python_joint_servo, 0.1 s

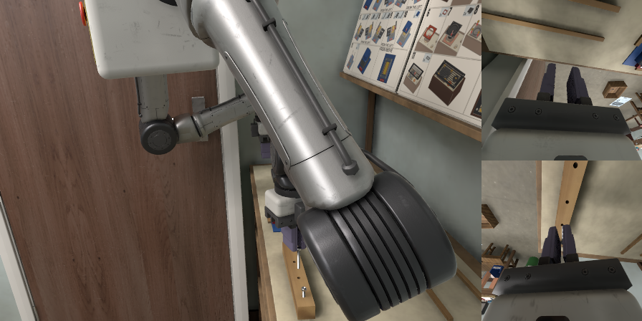R joints 13 45 -73 131 25 -90 -16, 201 -165 107, 0 0 -100, 100 5 0, 8. L joints -7 14 -1 116 15 -108 -11, 343 292 117, 0 0 -100, -31 -95 0, 22. Torso joints 526. Base. Camera -71 -700 489, 29 89 -34, 94 -33 -5
right.servo_j([0.228, 0.783, -1.268, 2.281, 0.435, -1.579, -0.286])
right.gripper.move(0.008)
left.servo_j([-0.126, 0.249, -0.019, 2.025, 0.255, -1.879, -0.185])
left.gripper.move(0.022)
torso.move(0.526)
base.move(0.000, 0.000, 0.000)

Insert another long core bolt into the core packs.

right.servo_j([0.277, 0.658, -1.264, 2.278, 0.461, -1.706, -0.257])
right.gripper.move(0.007)
left.servo_j([-0.125, 0.250, -0.018, 2.025, 0.256, -1.880, -0.186])
